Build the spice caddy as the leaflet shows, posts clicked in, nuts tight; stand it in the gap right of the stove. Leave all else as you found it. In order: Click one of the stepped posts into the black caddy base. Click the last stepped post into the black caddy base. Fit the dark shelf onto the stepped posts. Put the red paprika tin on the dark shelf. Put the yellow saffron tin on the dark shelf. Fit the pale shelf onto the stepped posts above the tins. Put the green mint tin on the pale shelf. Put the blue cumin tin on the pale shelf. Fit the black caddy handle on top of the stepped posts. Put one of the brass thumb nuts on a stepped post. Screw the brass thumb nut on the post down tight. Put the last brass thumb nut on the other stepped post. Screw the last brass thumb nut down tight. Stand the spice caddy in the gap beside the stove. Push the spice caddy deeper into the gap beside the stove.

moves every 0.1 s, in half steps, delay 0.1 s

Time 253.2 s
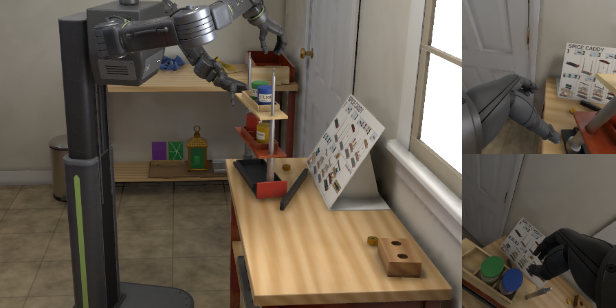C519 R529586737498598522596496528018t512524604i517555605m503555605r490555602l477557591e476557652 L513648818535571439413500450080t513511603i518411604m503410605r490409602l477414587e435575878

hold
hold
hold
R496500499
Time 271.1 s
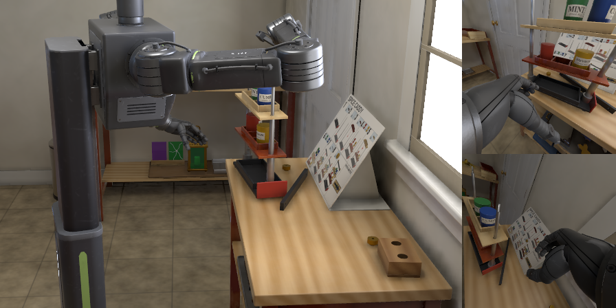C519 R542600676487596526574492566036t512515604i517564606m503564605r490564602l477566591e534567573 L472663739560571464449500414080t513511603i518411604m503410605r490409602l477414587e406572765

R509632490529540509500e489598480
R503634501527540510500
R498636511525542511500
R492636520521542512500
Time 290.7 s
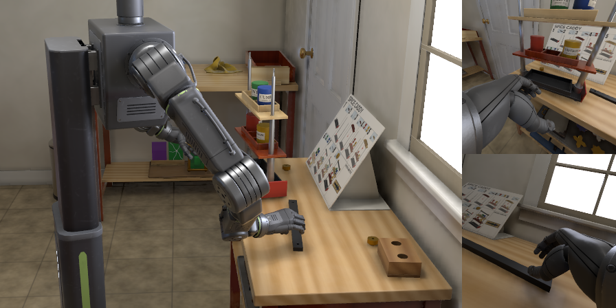C519 R541687637547568556581441503024t513521604i518558606m503558605r489558603l477560591e505623555 L473670729557572460442501419058t513495604i517425606m503423605r490423602l477426592e399584762

R557456463505498520500 L514562394498548494500m500504500r500503500
R576458451507496525500 L519556401497550492500i500504500m500503500
R592456437504494530500 L521546413497550491500t500491500i500503500
R601452425503494535500e515410444 L522538421497550491500t500499500i500500499
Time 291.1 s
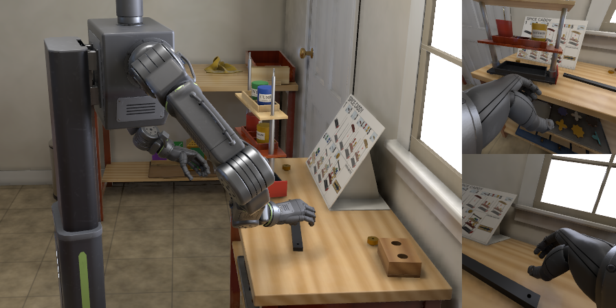C519 R548679632540571557586449503024t513521604i518558606m503558605r489558603l477560591e507615547 L475680711548570446423503436051t513493604i517428606m503429605r490428602l477427592e394602754

R601442417503494539500e510402444 L526530428499550490500t500501500i500501500
R593432413502494542500e503400446 L530522433499548490500
R570426415503498541500e493404449 L534516440502546489500
R547426422502500537500 L539508447504544488500
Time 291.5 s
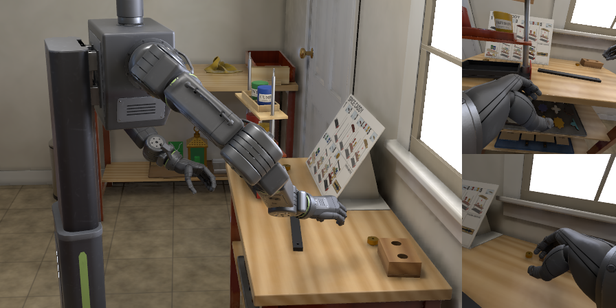C519 R565671620522577560595469505024t513521604i518558606m503558605r489558603l477560591e509599538 L480686697535566433409507460049t512491605i517429605m503429605r490428602l477427592e396613749

R522432435504504530500 L543502453507540489500
R505440447504508524500 L549494458511538490500
R489446455505510520500 L569484455518536492500
R478452459505514515500 L590474448526534491500
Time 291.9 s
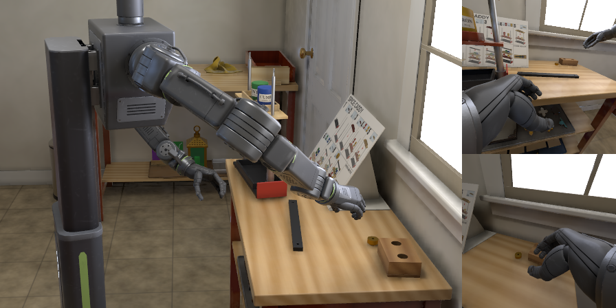C519 R570659608508579561599487503024t513521604i518558606m503558605r489558603l477560591e507586532 L486687689523567429403515483049t512492605i517430606m503429605r490428602l477427592e406617750

R466454461505516513500 L608464446533528493500e527588425
R455456462506520511500 L620460450539520497500e537600405
R445460462507524508500 L627464459545510502500
R434464461508526506500 L633468461549502507500
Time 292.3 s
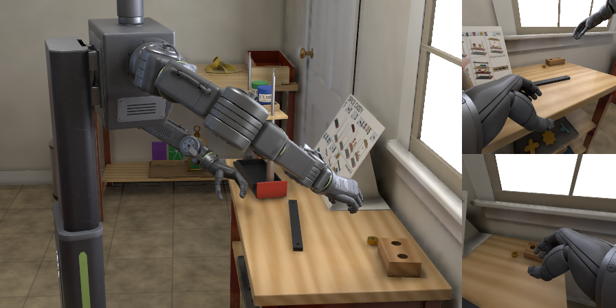C519 R566651602507578562600495494024t513521604i518558606m503558605r489558603l477560591e500580526 L503682680513577438402520504049t512492605i517430606m503429605r490428602l477427592e412629741

R419472456511532502500 L634476460550496510500
R409478455513534502500 L636482458549492513500
R409488457513532500500 L629494456545494514500
R419496460511524501500 L617508454541496515500
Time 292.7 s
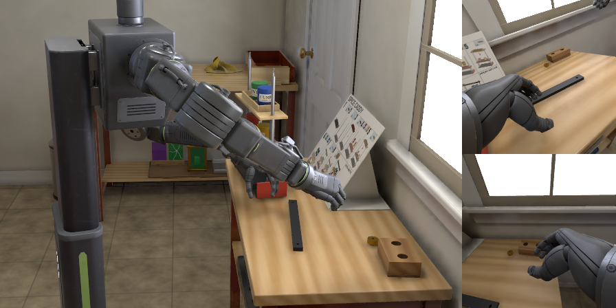C519 R554647594516575564597499477024t513521604i518558606m503558605r489558603l477560591e487576519 L525679674508591461401513508049t512492605i517430606m503429605r490428602l477427592e430642724

R434506468508516499500e442492484 L595520461534500512500e594496442
R447510474506510498500 L570530470527502510500e591488446
R465508484 L546536480519506506500
L529540486515506506500
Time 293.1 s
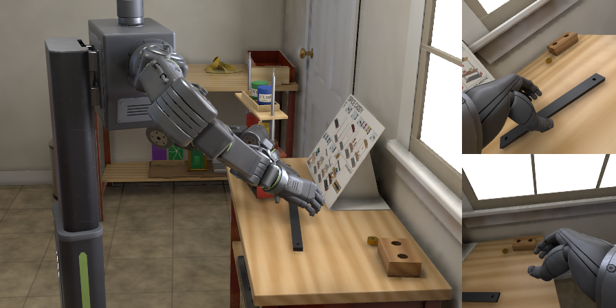C519 R543647588525571566594500465024t513521604i518558606m503558605r489558603l477560591e477574516 L543682668502598480400503509049t512492605i517430606m503429605r490428602l477427592e451642712

R491500499 L514530493
hold
L500504500502502499500
hold
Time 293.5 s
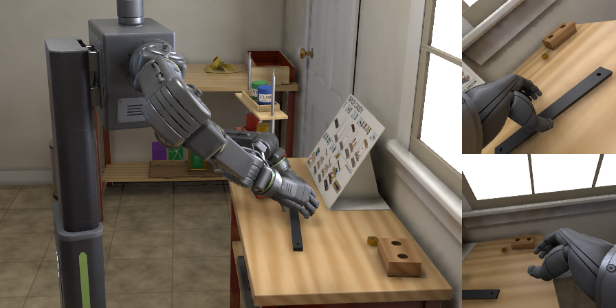C519 R541647587525571566593500464024t513521604i518558606m503558605r489558603l477560591e475574516 L547687666498599486401500512049t512492605i517430606m503429605r490428602l477427592e456641708

hold
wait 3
R497498503 L497500503
hold
hold
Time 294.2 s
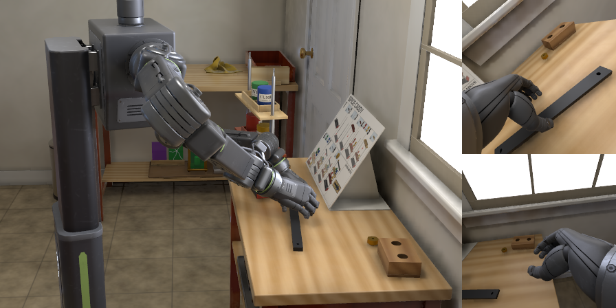C519 R541647587525571566593500464024t513521604i518558606m503558605r489558603l477560591e475574515 L547687666498599486401500512049t512492605i517430606m503429605r490428602l477427592e456641708

hold
hold
L497518503
L497536503498498501500
L497544503
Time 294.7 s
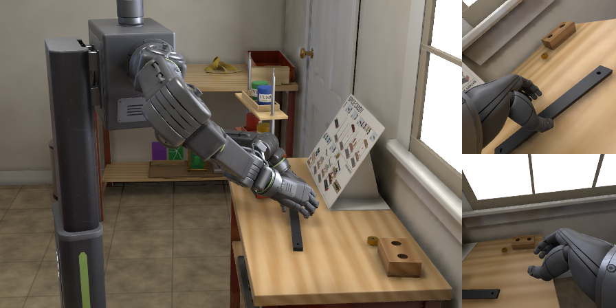C519 R540647587525571566593500464024t513521604i518558606m503558605r489558603l477560591e475574516 L546689667498599486401500512049t512492605i517430606m503429605r490428602l477427592e456641708

L496540501
L498534501
L498528501
L498518501
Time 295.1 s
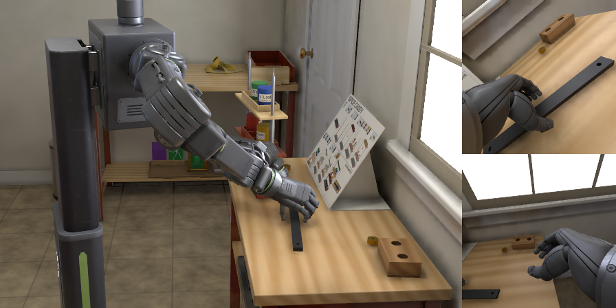C519 R540647587525571566593500464024t513521604i518558606m503558605r489558603l477560591e475574516 L546696667498599486401500511049t512492605i517430606m503429605r490428602l477427592e456641706

hold
hold
hold
Lt500497500i500502500m500503500r500503500l500503500
Lt500492500i500508500m500509500r500508500l500509500
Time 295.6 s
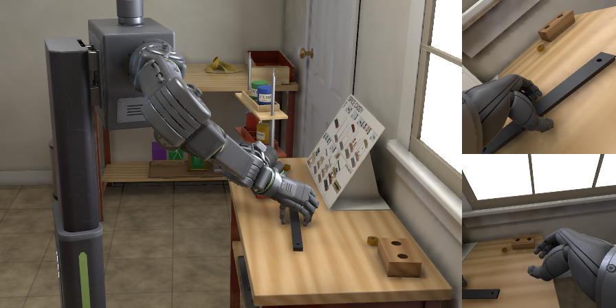C519 R540647587525571566593500464024t513521604i518558606m503558605r489558603l477560591e475574516 L546697667498599486401500511049t512492605i517430606m503429605r490428602l477427592e456642706

Lt500488500i500511500m500512500r500512500l500512500
Lt500489500i500512500m500512500r500512500l500512500
Lt500491500i500506500m500505500r500506500l500505500
Lt500497500i500505500m500505500r500505500l500504500
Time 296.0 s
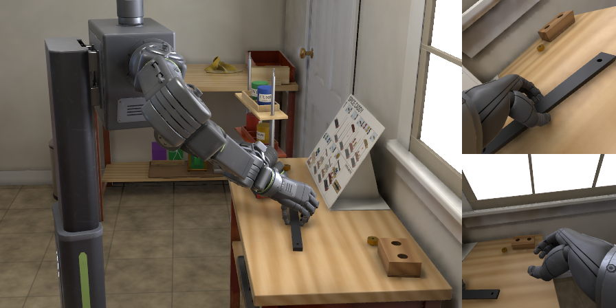C519 R541647587525571566593500464024t513521604i518558606m503558605r489558603l477560591e475574516 L546697667498599486401500511026t513480605i517442606m503441605r490441603l477441592e456642706

Lt500500499i500503499m500501500r500505500l500503500
Lt502481493i500513496m500505498r500506500l500505500
Lt505464483i499521492m500509497
Lt506456474i499525489m501511495r500508497
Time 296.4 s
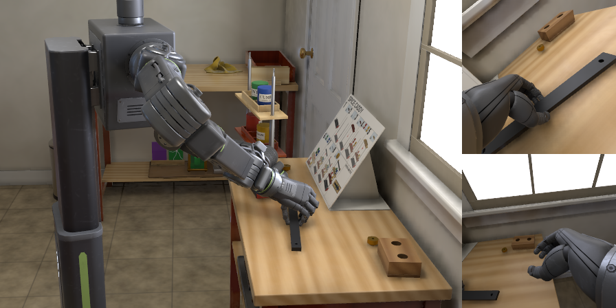C519 R540647587525571566593500464024t513521604i518558606m503558605r489558603l477560591e475574516 L546697667498599486401500511020t513477604i517444605m503444604r490445603l477446592e456642706

Lt506458476i500526489m501510496r500509497
Lt505460478m501511496l500502500
Lt503464482i499523491m500509497r501507498
Lt502470486i502520493m500507498r501506498
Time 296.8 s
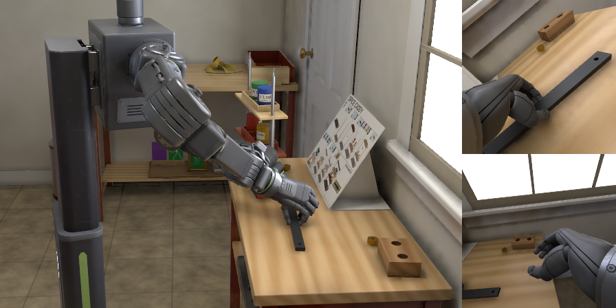C519 R540647587525571566593500464024t513521604i518558606m503558605r489558603l477560591e475574516 L546697667498599486401500512019t514476604i515444605m504445604r489447603l477447592e456642706

Lt500476491i503516495m500505499r501505498
Lt499482495i502512497m500503500r500503499
Lt497487497i500510498m500501500
L498486501t497492498i500507499m500499500r500502499
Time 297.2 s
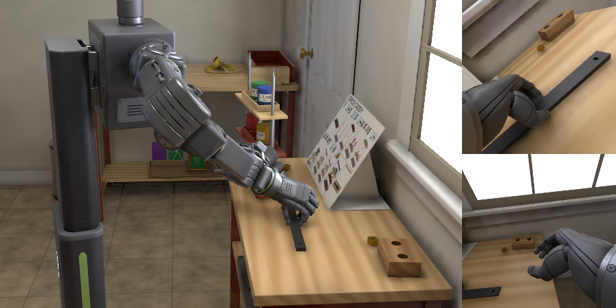C519 R540647587525571566593500464024t513521604i518558606m503558605r489558603l477560591e475574516 L546697667498599486401500511021t514478604i517444605m503445605r489447602l477448592e456642706

L498464501t497494498i500505499
L499434503t497495499i500504499m500499500r501501499
L501406504t499492498i500505499m500501500
L504384505500502500500t500486496i500507498m500502499
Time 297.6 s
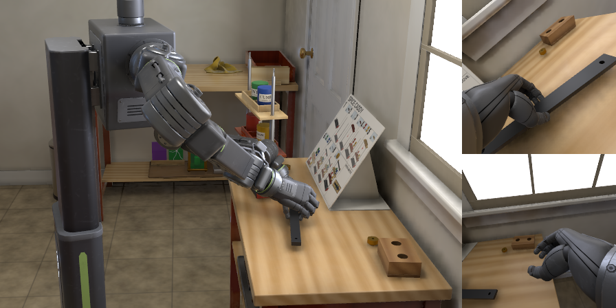C519 R541647587525571566593500464024t513521604i518558606m503558605r489558603l477560591e475574516 L546691667498599486401500511023t512480605i518445606m503444605r490446602l477448592e456641707

L508370506t501480494i500509497m500504499e530472538
L511364507500504500500i499510497e543460546
L514362510500506500500t501479494i499511497m500504499r500503499e551456544
L517360513500508500500t502479493i499512496e558446546
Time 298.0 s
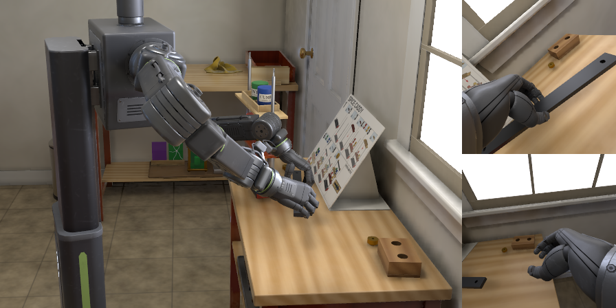C519 R540647587525571566593500464024t513521604i518558606m503558605r489558603l477560591e475574516 L548670668498599486401500513021t512478604i518444606m503444605r490445602l477448592e459638712

L519362519500508500500e566428558
R496498501 L519362525500510500500t501482494i500512496e570406573
L519364531501510502500t501483495i500511497e568390580
L517368538501510502500e559378581
